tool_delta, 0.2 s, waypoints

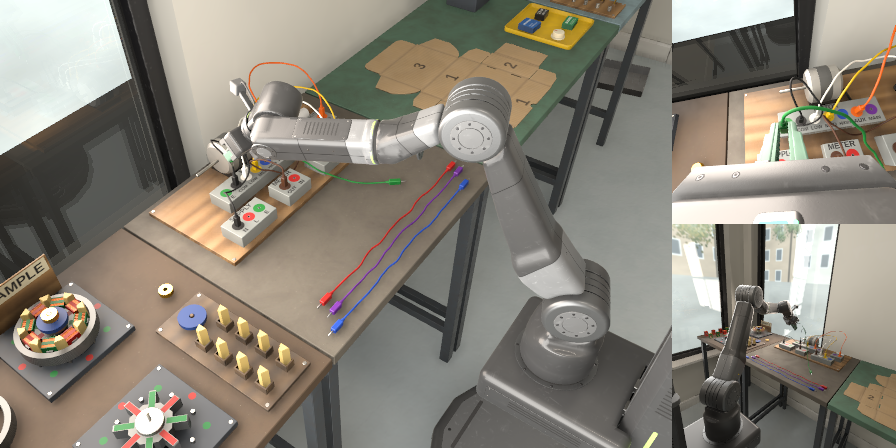R -240 837 1055, -52 76 39, 65 6 76, 11. Base. Camera 1839, -2 71 71, 100 3 0

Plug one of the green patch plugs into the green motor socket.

R479502541500505493489 B500500500
